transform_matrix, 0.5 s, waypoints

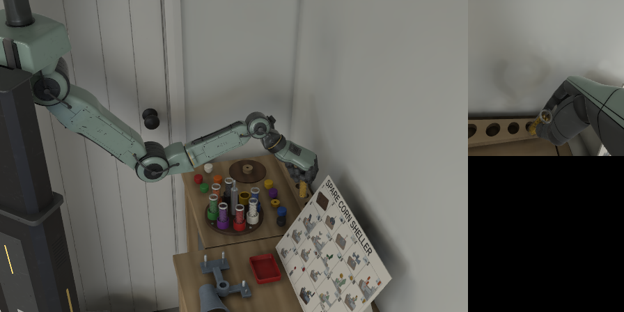R 542 -579 133, 16 -9 -98, 15 -98 11, 10, tips 20 35 148, 21 75 150, 8 52 82, -13 48 73. Base. Camera -1024 -1097 1415, 72 36 -59, 45 -89 1
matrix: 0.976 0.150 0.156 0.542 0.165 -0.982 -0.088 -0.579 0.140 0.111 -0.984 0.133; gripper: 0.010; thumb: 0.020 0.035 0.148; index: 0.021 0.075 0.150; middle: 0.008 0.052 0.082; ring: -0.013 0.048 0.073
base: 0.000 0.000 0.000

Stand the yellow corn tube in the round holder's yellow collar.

matrix: 0.846 0.504 0.176 0.518 0.514 -0.858 -0.017 -0.505 0.143 0.105 -0.984 0.133; gripper: 0.000; thumb: 0.021 0.050 0.144; index: 0.023 0.060 0.146; middle: 0.008 0.053 0.077; ring: -0.013 0.050 0.069
